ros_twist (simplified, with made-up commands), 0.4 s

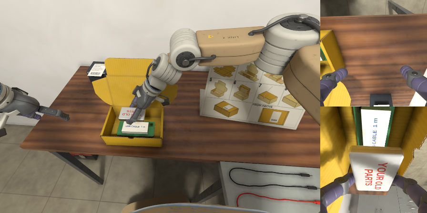R 434 33 986, 12 53 -84, -97 23 1, 52, tips 0 -34 146, 0 34 146. L 423 281 1039, 32 -10 -94, 25 97 -1, 80, tips 0 49 146, 0 -48 147. Base. Camera 96 -13 1407, 63 -12 -76, -19 -98 0

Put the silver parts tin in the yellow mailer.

right_twist: {linear: {x: -0.002, y: -0.002, z: -0.078}, angular: {x: 0.00, y: 0.00, z: 0.00}}
right_gripper: {position: 0.036}
right_thumb: {thumb_x: 0.000, thumb_y: 0.000, thumb_z: 0.000}
right_index: {index_x: 0.000, index_y: 0.000, index_z: 0.000}
left_twist: {linear: {x: 0.000, y: 0.000, z: 0.000}, angular: {x: 0.00, y: 0.00, z: 0.00}}
left_gripper: {position: 0.080}
left_thumb: {thumb_x: 0.000, thumb_y: 0.000, thumb_z: 0.000}
left_index: {index_x: 0.000, index_y: 0.000, index_z: 0.000}
cmd_vel: {linear: {x: 0.000, y: 0.000}, angular: {z: 0.000}}
